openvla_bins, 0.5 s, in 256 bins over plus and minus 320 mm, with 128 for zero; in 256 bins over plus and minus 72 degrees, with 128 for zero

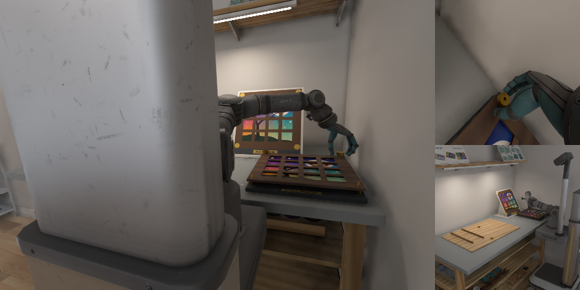R 444 26 780, 5 97 23, 98 -1 -20, 39, tips 12 14 105, 17 64 105, 3 65 105. Base. Camera 273, -6 -97 -22

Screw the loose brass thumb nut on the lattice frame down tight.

127 128 129 121 28 105 123 128 128 128 128 128 128 128 128 128 128 128 128
